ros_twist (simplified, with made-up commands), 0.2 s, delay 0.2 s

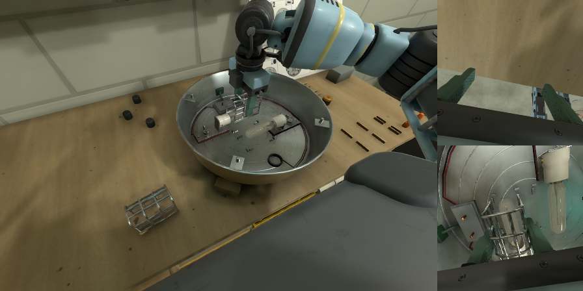R 537 -279 74, 1 0 -100, -100 -4 -1, 49. L 342 412 149, 0 -1 -100, 0 -100 1, 110. Base. Head -26 52. Camera 193 -33 413, 56 -27 -78, -43 -90 0

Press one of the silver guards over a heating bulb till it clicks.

right_twist: {linear: {x: 0.000, y: 0.000, z: 0.000}, angular: {x: 0.00, y: 0.00, z: 0.00}}
right_gripper: {position: 0.039}
left_twist: {linear: {x: 0.000, y: 0.000, z: 0.000}, angular: {x: 0.00, y: 0.00, z: 0.00}}
left_gripper: {position: 0.110}
cmd_vel: {linear: {x: 0.000, y: 0.000}, angular: {z: 0.00}}
head: {pan: 0.00, tilt: 0.00}
